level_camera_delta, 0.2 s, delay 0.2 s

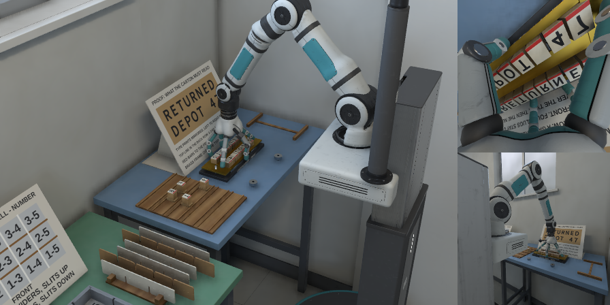R -9 1190 1985, 0 100 0, -87 0 50, 119, tips 0 -70 147, 113 -37 129, 39 54 147, -39 54 147, -113 -37 129. Base. Camera 1220, 0 51 86, 100 1 0

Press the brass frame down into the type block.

R506488497500500500497t500505500i501500499m500501500r500500500l501500500 B500500500
